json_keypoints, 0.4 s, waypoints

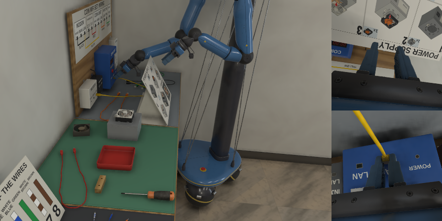R 643 -229 86, 65 -27 -71, 37 93 0, 13. L 426 121 298, 68 -18 -71, 26 96 0, 34. Base. Camera 954 1629 805, -31 -83 -46, -95 31 6
{"right": {"points": [564.5, -197.1, 171.0, 637.0, -244.1, 86.1, 649.3, -213.7, 86.1]}, "left": {"points": [344.9, 143.0, 383.3, 433.5, 146.9, 298.2, 419.4, 95.1, 298.0]}, "base": [0.0, 0.0, 0.000]}

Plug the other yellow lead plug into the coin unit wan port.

{"right": {"points": [562.2, -196.5, 171.3, 630.3, -252.7, 85.7, 650.3, -202.7, 85.7]}, "left": {"points": [344.6, 143.2, 383.0, 433.3, 147.1, 297.9, 419.2, 95.4, 297.8]}, "base": [-0.4, 0.3, 0.001]}
